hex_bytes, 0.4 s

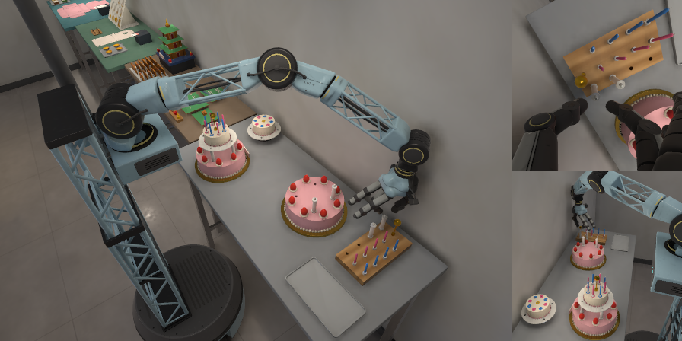R 396 931 740, -8 100 -1, -99 -8 -10, 31, tips 0 -28 176, 30 124 157, 0 26 178, -30 125 157. Camera 1075, -5 69 72, 100 8 0

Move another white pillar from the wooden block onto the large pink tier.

7FE7E19258008007FFCAE800800800800800800800800800800800800
